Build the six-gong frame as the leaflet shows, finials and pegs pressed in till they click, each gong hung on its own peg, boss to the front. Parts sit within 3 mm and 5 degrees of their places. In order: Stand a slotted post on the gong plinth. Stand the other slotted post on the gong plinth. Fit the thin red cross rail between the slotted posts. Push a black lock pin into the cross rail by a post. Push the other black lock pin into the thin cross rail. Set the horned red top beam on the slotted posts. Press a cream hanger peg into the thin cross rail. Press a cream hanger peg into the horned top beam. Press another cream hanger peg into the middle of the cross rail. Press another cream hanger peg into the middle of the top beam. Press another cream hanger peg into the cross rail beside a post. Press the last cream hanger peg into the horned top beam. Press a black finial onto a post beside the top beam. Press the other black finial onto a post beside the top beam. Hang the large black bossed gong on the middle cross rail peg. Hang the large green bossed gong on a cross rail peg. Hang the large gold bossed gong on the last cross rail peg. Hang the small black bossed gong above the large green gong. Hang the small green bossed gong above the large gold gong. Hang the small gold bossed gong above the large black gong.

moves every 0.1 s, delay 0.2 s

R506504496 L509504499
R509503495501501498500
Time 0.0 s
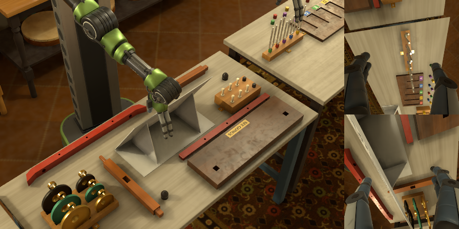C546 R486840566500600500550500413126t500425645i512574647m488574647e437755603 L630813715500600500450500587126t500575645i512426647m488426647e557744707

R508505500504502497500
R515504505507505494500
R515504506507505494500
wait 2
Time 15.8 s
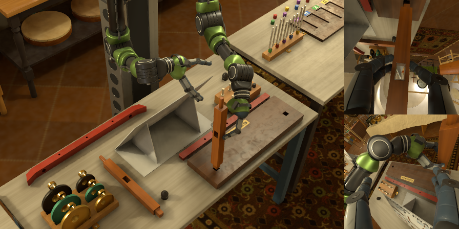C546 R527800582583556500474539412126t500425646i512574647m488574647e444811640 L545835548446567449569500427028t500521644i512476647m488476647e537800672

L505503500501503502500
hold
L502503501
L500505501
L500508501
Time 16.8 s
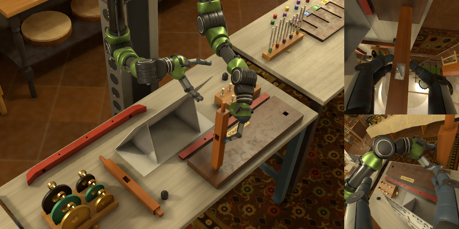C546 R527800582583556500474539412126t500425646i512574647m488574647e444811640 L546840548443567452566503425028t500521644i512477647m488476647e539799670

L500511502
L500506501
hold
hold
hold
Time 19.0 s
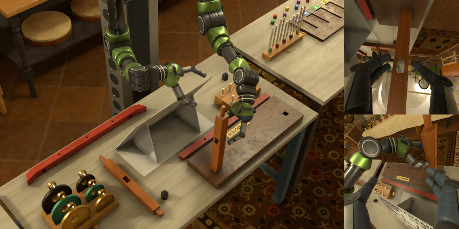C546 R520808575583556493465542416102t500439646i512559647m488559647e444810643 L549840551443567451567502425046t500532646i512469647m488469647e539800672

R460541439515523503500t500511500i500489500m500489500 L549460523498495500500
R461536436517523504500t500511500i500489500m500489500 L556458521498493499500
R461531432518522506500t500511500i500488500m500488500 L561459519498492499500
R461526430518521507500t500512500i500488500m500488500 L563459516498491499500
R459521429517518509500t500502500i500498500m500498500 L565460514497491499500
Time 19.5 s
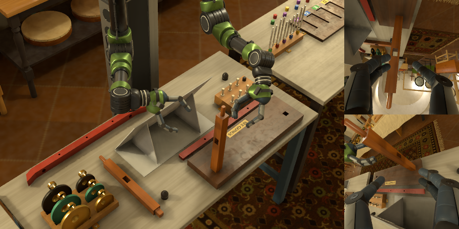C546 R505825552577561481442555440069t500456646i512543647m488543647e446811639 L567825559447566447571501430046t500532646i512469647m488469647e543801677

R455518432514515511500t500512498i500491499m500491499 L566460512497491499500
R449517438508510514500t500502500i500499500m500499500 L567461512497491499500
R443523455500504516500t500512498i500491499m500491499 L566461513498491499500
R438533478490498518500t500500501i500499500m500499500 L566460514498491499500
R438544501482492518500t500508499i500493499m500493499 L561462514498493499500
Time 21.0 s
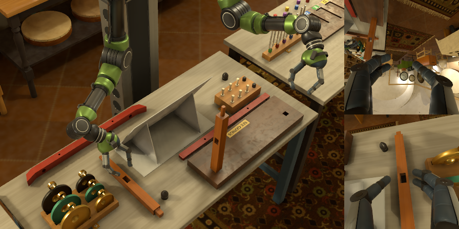C546 R451874535547574452426504433045t500468645i512531646m488531646e443810627 L615796568461563433584495446046t500532646i512469647m488469647e565792673

hold
R502505499
R501502499
R500501500
hold
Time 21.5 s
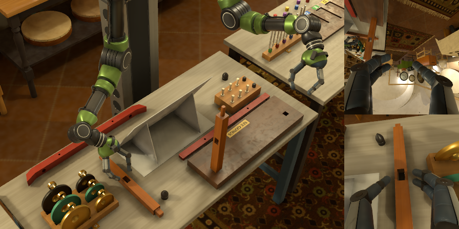C546 R451880535546574451427500432045t500468645i512531646m488531646e442810626 L615796568461563433584495446046t500532646i512469647m488469647e565792673

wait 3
R498500501
hold
hold
R499500501
hold
hold
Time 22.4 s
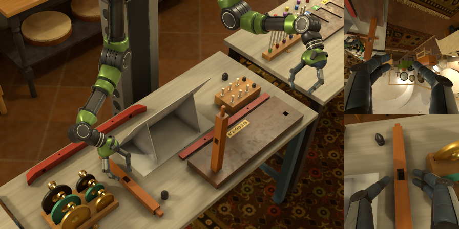C546 R450880535546574451427500432045t500468645i512531646m488531646e442810625 L615796568461563433584495446046t500532646i512469647m488469647e565792673

R502502500
R504505499
R507509496
R509512494
R510514492
R510516491
R510517490
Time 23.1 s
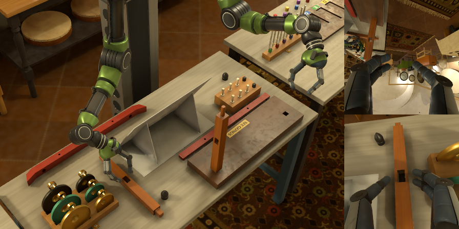C546 R452882534546574451427500432045t500468645i512531646m488531646e442810624 L615796568461563433584495446046t500532646i512469647m488469647e565792673

R509516490t500504500i500497500m500497500
R506512493t500511500i500489500m500489500
R504507497t500511500
Rt500506498i500495499m500495499
Rt500513495i500491497m500490497
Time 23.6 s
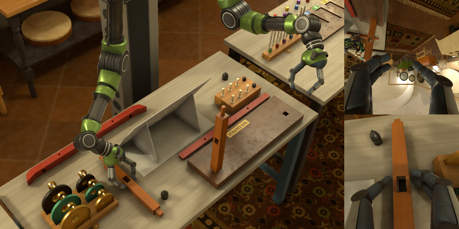C546 R456888530546574451427500432043t500470645i512529646m488529646e441809619 L615796568461563433584495446046t500532646i512469647m488469647e565792673

Rt500523490i500483494m500483494
R500500501t500524490i500482494m500482494
R500495501i500481493m500481493
R499488501t500523491
R499479501i500480493m500480493
R499471500
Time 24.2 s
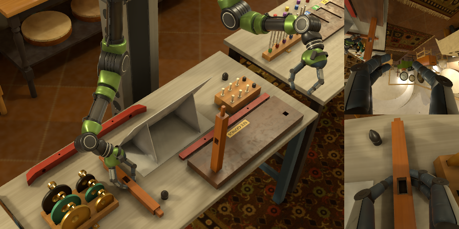C546 R457889530546574451427500432028t500478644i512523646m488523646e441809619 L615796568461563433584495446046t500532646i512469647m488469647e565792673

R500466501498499501500
R500463500496496502500
R500457494488491504500
R500451488480484506500
R502445483473479508500
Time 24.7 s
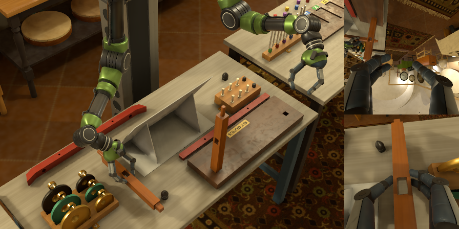C546 R456878530546574451428499431028t500478644i512523646m488523646e442810623 L615796568461563433584495446046t500532646i512469647m488469647e565792673

R505442480469475510500
R510441482467473510500
R514442485466472510500
R519444491466472510500
R524446496466471510500
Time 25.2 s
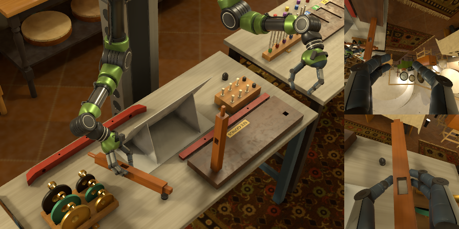C546 R458857523553561441450467420028t500478644i512523646m488523646e443810625 L615796568461563433584495446046t500532646i512469647m488469647e565792673

R529449503467470510500
R533451509467470510500
R537454515468469510500
R541456520468469509500
R546458525469468509500
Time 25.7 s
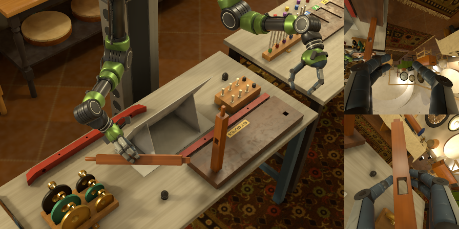C546 R468836521570542442488428432028t500478644i512523646m488523646e444810626 L615796568461563433584495446046t500532646i512469647m488469647e565792673

R546462528471469508500
R535473523479477506500
hold
hold
R502498502498498499500
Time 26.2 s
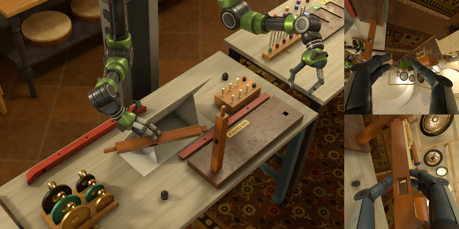C546 R485820530586532460519407468028t500478644i512523646m488523646e446811630 L615796568461563433584495446046t500532646i512469647m488469647e565792673

hold
hold
R518491513491490502500
R536482526482480505500
R554476539475471507500
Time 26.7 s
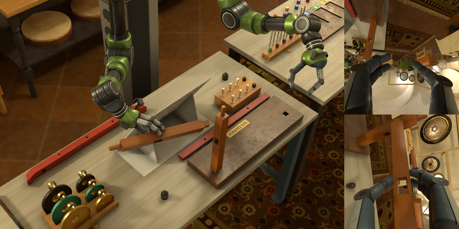C546 R487818532588530463521406473028t500478644i512523646m488523646e446811630 L615796568461563433584495446046t500532646i512469647m488469647e565792673

R562475546472468507500
R566478550472467506500
R567481551473467506500
R568486552474468505500
R568489553475468504500
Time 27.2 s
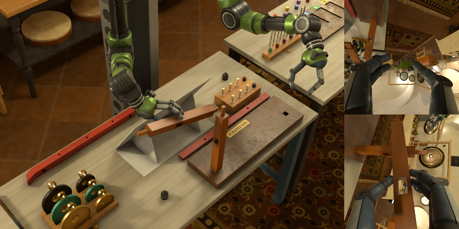C546 R503811543594530482531405505028t500478644i512523646m488523646e446811634 L615796568461563433584495446046t500532646i512469647m488469647e565792673

R569493553476469503500
R570496553477470503500
R571499552478471502500
R571502552478472501500
R572505551479473501500
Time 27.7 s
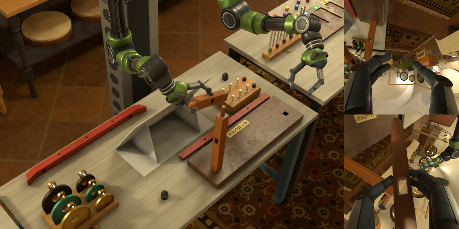C546 R533806566592536515524418553028t500478644i512523646m488523646e447811635 L615796568461563433584495446046t500532646i512469647m488469647e565792673

R572507551479474500500
R573510550480474499500
R573512549480475499500
R573515547481475498500t500522492
R574517546481476498500
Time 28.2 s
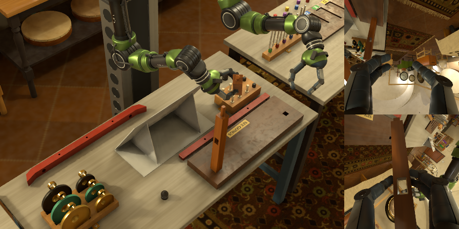C546 R561808586582545536500438578028t500478644i512523646m488523646e454810629 L615796568461563433584495446046t500532646i512469647m488469647e565792673

R574520544481476497500
R575522543481477496500
R574525541481477495500
R574527539480477494500
R571529535480477494500
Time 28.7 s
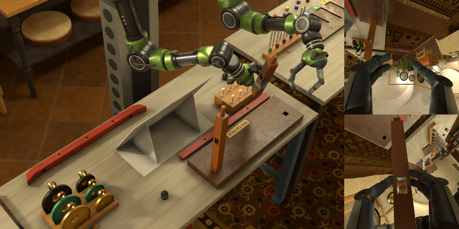C546 R587815603570553547473458587028t500477644i512522646m488522646e470807625 L616796568461563433584495447046t500532646i512469647m488469647e565792673

R567530531480478493500
R557530524480480493500
R544529518481482493500
R528525510485487494500
R514520505491492496500
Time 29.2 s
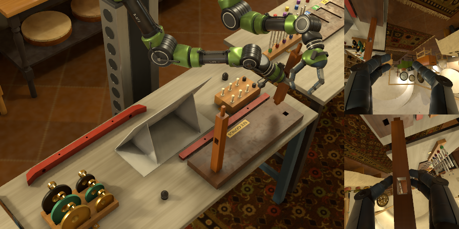C546 R617827619557563553441486580028t500477644i512522646m488522646e491799624 L616796569461563433584495447046t500532646i512469647m488469647e565792673

R505514501495496498500
hold
R499504499
hold
hold
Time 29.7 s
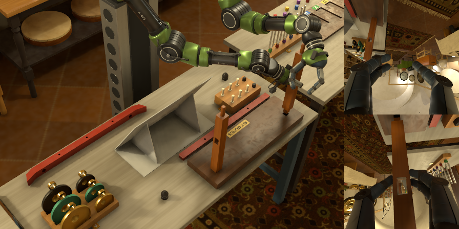C546 R624835622554567551432499573028t500477644i512522646m488522646e497795624 L616796569461563433584495446046t500532646i512469647m488469647e564792673

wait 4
R498499499
hold
hold
R498500500
hold
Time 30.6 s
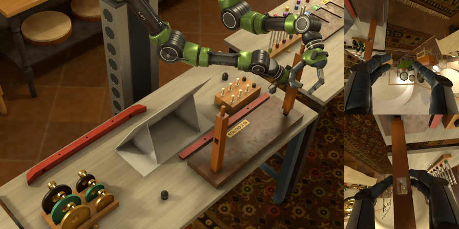C546 R624835621554567551431500573028t500477644i512522646m488522646e497795624 L616796569461563433584495446046t500532646i512469647m488469647e565792673

hold
R498500500501500499500
R497502500
R497504499
R497506500
R498509500
R498511500
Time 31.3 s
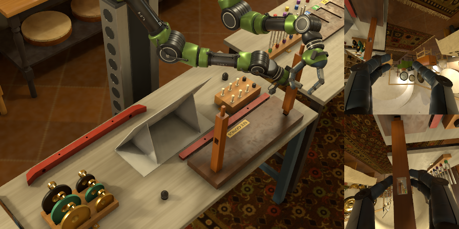C546 R624836621554567551431500573028t500477644i512522646m488522646e497795624 L616796569461563433584495446046t500532646i512469647m488469647e565792673

R499513500
R499515500
R499516500
R499515500
R498510500
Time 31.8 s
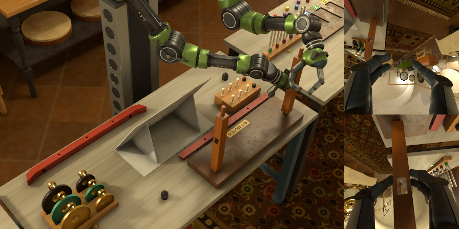C546 R624840621554567551431500573028t500477644i512522646m488522646e497795624 L616796569461563433584495446046t500532646i512469647m488469647e565792673

hold
R498502500
hold
R499500500
hold
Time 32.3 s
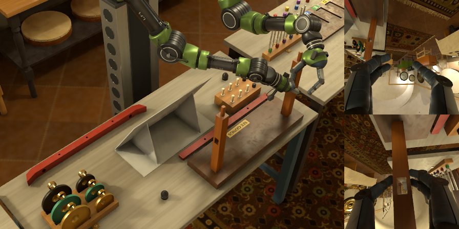C546 R624844621554566551431500573028t500477644i512522646m488522646e497795624 L616796569461563433584495446046t500532646i512469647m488469647e565792673

Rt500517495i500485495m500485495
Rt500506499i500495499m500495499
Rt500499500i500501500m500501500
Rt500498500i500502500m500502500
Rt500497500i500503500m500503500
Rt500496500i500504500m500504500
Rt500494500i500506500m500506500
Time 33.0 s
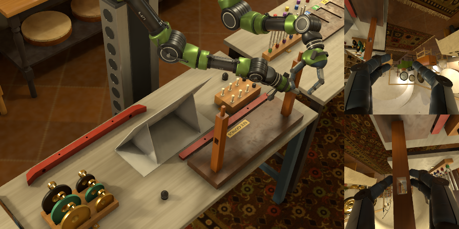C546 R624844621554566551431500573033t500475645i512524646m488524646e497795624 L616796569461563433584495446046t500532646i512469647m488469647e565792673

hold
hold
hold
R498500500 L498497499
R495496497t500500501 L497478489496501500500
R490490492t500503501i500497501m500497501 L496460480493502500500
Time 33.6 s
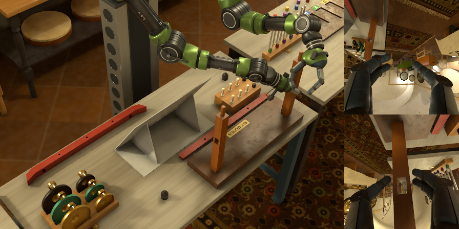C546 R624844621554566551431500573045t500468645i512530646m488530646e497795624 L616796569461563433584495446046t500532646i512469647m488469647e565792673

R483484487500499501500t500504500i500496500m500496500 L496460480493502500500
R475483484498499502500t500504500m500496500
R463494487495499505500t500507498i500495499m500495499 L498489495
R452509494490500508500t500501500i500499500m500498500 L498497499499500500500
R442525504485501512500t500506498i500496499m500496499
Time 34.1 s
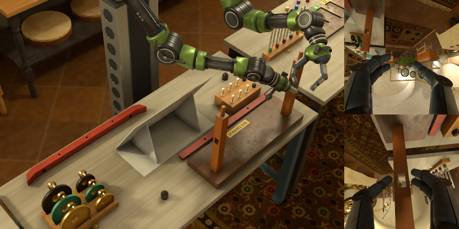C546 R620840618554567551431500572039t500471645i512528646m488528646e494797623 L615785563460559430583492445046t500532646i512469647m488469647e567788669

R436535510480503515500t500498501i500500501m500501501
R433540511475504519500
R433542507472505523500
R434544503470506525500i500501500
R436546501470505525500
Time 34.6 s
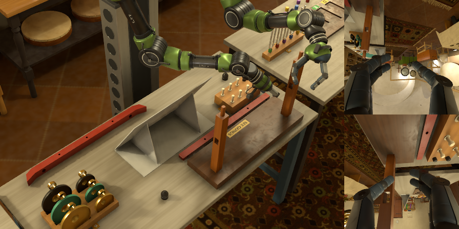C546 R598849618542584535432504573034t500474645i512525647m488526647e477805629 L615784563460558430583492445046t500532646i512469647m488469647e567788669

R441546505471504524500
R448545511473503522500
R461540517476502517500
R472535519480501513500
R484527514486500508500
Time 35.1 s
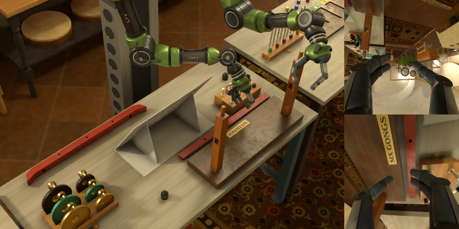C546 R575865618517599500435511575036t500473645i512526647m488526647e468808635 L615784563460558430583492445046t500532646i512469647m488469647e567788669

R492521507
R497514502 L499500500
R499509500
hold
hold
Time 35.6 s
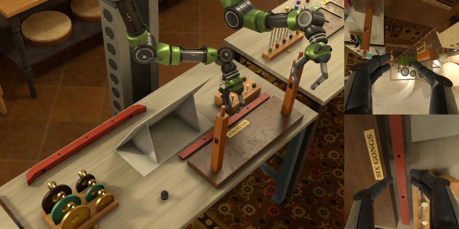C546 R566877622502598478433518572036t500473645i512526647m488526647e469808638 L615784563460558429583492445046t500532646i512469647m488469647e567788669

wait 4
R500501500 L498500500
hold
hold
L498501500
hold
hold
R499508499
R500516497499501500500
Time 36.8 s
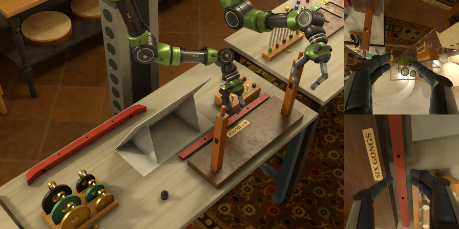C546 R566878622502598478433518572036t500473645i512526647m488526647e470808638 L615784563460558429583492445046t500532646i512469647m488469647e567788669

R500522495
R500523495 L499500500
R500521495
R500518496
R499515497
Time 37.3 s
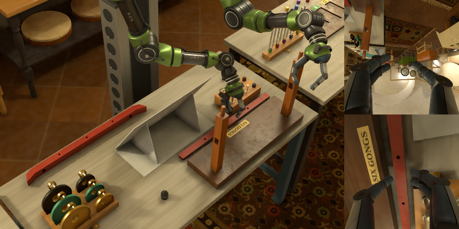C546 R566883621502597477434518573036t500473645i512526647m488526647e472807638 L615784563460558430583492445046t500532646i512469647m488469647e567788669

R499512498
R498508500
R497504502
R496502504
R494501505
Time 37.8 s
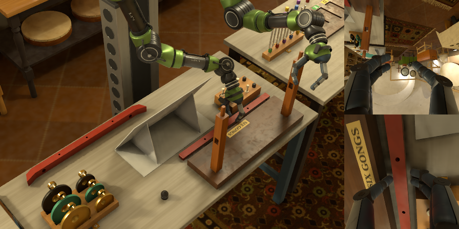C546 R567889620502597477434518573036t500473645i512526647m488526647e474807638 L615784562460558430583492445046t500532646i512469647m488469647e567788669

R494501506
R494501506t500501500
hold
Rt500502500
R500499500504500503500
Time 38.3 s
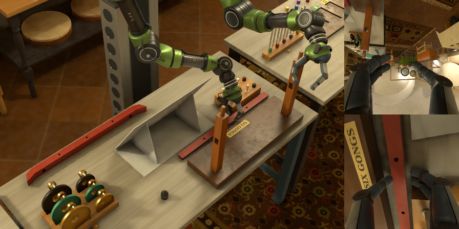C546 R565889621502597477434518573037t500472646i512526647m488526647e472807638 L615784562460558429583492445046t500532646i512469647m488469647e567788669

R501497499507500506500
R503495498509500508500
R503496498509500508500t500502499
R502497499t500501499
R501498499t500499500
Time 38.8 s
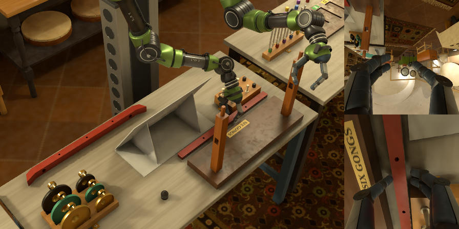C546 R565889622497598482433511574036t500473646i512526647m488526647e474807638 L615784562460558429583492445046t500532646i512469647m488469647e567788669

hold
hold
hold
R500503499500499500500
R500506498500498500500
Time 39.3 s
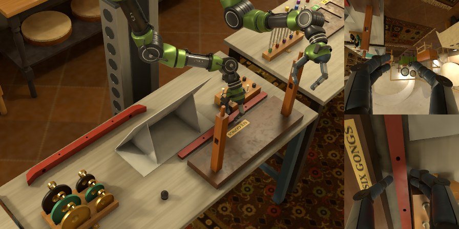C546 R565888621492599488433504574036t500473645i512526647m488526647e476806637 L615784562460558429583492445046t500532646i512469647m488469647e567788669

R499508498
R499508499
R499506499500499499500
hold
hold
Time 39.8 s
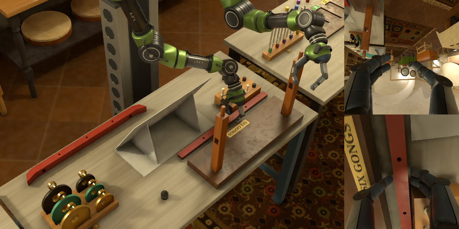C546 R565890621492599487432504573036t500473646i512526647m488526647e477806637 L615784562460558430583492445046t500532646i512469647m488469647e567788669

Rt500504500i500496500m500495500
Rt500505500i500495500m500494500
Rt500505500i500495500
Rt500505500i500495500m500494500
Rt500500499i500495500m500499500
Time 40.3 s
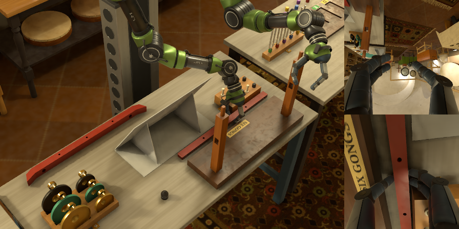C546 R566890621493599487431504572029t500476646i512523647m488522647e476806637 L615784562460558429583492445046t500532646i512469647m488469647e567788669

Rt500506498i500496499m500495498
Rt500516494i500489496m500487495
Rt500525489i500483493m500481492
Rt500527488i500481492m500479492
R499496501499500499500
R499491501497500498500t500524489i500480492m500479492
R499484501496500497500
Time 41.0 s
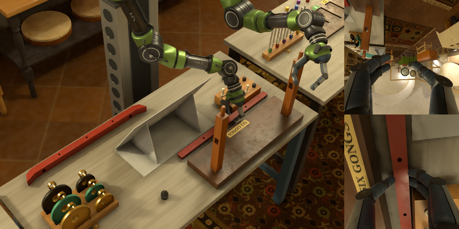C546 R565890621493599487431504572024t500479644i512520646m488520647e476806637 L615784562460558430583492445046t500532646i512469647m488469647e567788669

R499480501495500495500
R499476501494500495500
R499476501494500494500
R499478500495500495500
R499483501496500496500
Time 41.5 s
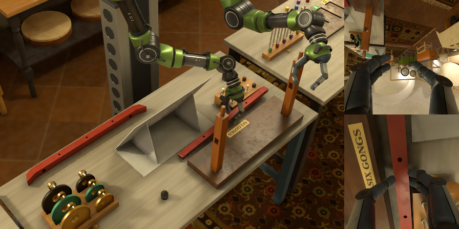C546 R565885621498598483431511572024t500479644i512520646m488520646e472807637 L615784562460558429583492445046t500532646i512469647m488469647e567788669

R499489501497500498500
R499494501
R499497500
hold
hold
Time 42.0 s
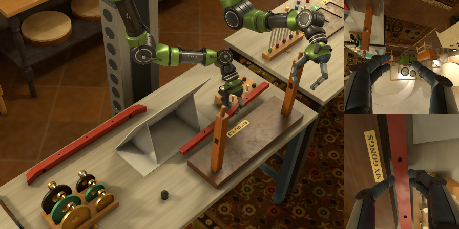C546 R566878621502597478432518571024t500479644i512520646m488520646e468808638 L615784562460558430583492445046t500532646i512469647m488469647e567788669

hold
R499487495501501498500 L503498501499495506500t500495500i500505500m500505500
R499473489502503496500 L508497501499489513500i500506500m500506500
R498454477504504493500 L514496502498482521500t500495500
R496442467505504491500 L518497503497477528500t500494499i500505499m500505499
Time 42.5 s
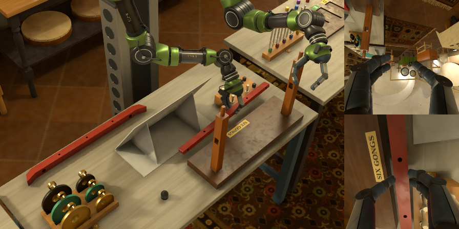C546 R565877621503597478432518571024t500479644i512520646m488520646e468808637 L615784562460558429584492446045t500531646i512469647m488469647e567788669

R495433458506504489500 L520499505496474533500t500499500i500501500m500501500
R494430454507503489500 L520501506495473537500
R494428453508503488500 L519502508494473539500t500501500
R493428453508503487500 L518503509493474540500
R492427454509504486500 L518503510492474540500
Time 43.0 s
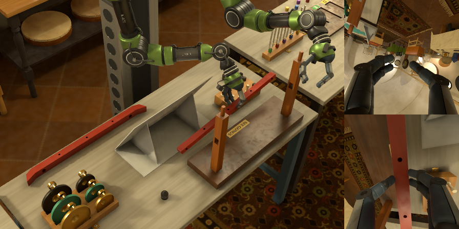C546 R565858610512598484438520576024t500479644i512520646m488520646e460810635 L621782563463543417593519469033t500525645i512475647m488475647e568789671

R491427456510505486500 L515504510491475541500
R491425458512506485500t500523490i500479491 L513503511490476542500
R491424461513508484500 L512502511489476543500
R492422465515510481500 L510501512488477543500
R492422470518512479500 L508500513488477543500
